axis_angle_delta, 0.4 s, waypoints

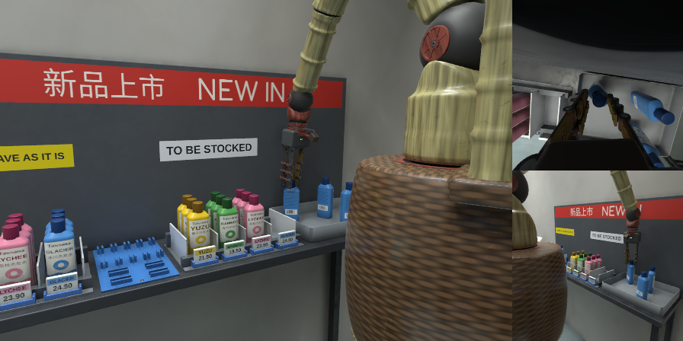R 553 -348 146, 11 -3 -99, -24 -97 0, 38. Base. Camera -35 662 368, 58 -80 -16, -81 -59 0

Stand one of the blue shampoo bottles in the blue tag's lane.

position: 0.0 0.0 0.0; gripper: 1.9
base: 0.0 -0.1 0.0
